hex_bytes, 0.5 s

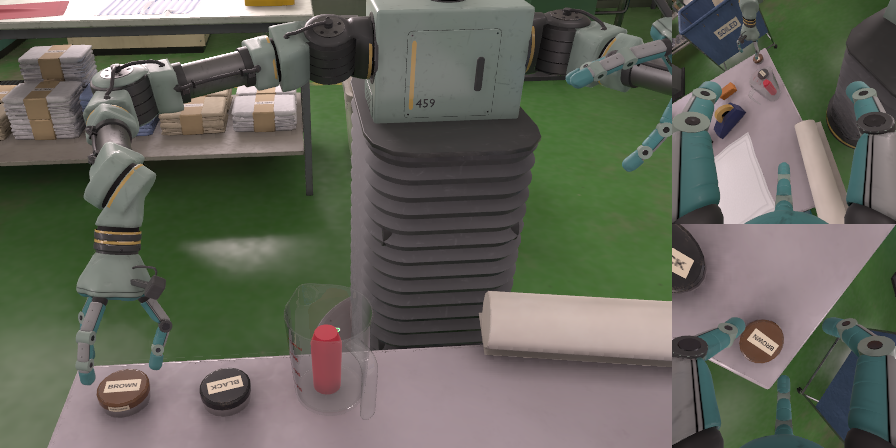R -308 593 612, -8 88 -48, -93 -24 -29, 98, tips 0 -57 147, 49 28 147, -50 28 147. L 318 278 721, -78 62 7, -1 -11 99, 142, tips 0 82 147, 71 -41 147, -71 -41 147. Camera 677, 0 53 85, 100 1 0

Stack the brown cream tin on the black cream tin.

77C7AAA227E28107F67128008A980077C7B28008847BD8008008007FF800800800000800800800800800800800800800
